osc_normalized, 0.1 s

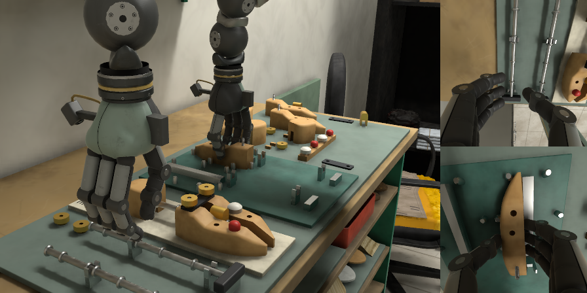R 577 -60 952, 0 1 -100, 1 -100 -1, 30, tips 0 -25 144, 23 22 146, 0 22 146, -23 22 146. L 425 397 1037, 0 0 -100, -2 -100 0, 26, tips 0 23 145, 23 -21 147, 0 -21 147, -23 -21 147. Base. Camera 52 790 1320, 51 -79 -34, -84 -54 1

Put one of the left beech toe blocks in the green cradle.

[0.000, 0.000, 0.000, 0.000, 0.000, 0.000, 0.77, 0.000, -0.020, 0.006, 0.000, 0.010, -0.001, 0.000, 0.017, -0.001, 0.000, 0.017, -0.001, 0.000, 0.000, 0.000, 0.000, 0.000, 0.000, 0.59, 0.000, 0.000, 0.000, 0.000, 0.000, 0.000, 0.000, 0.000, 0.000, 0.000, 0.000, 0.000, 0.000, 0.000, 0.000]
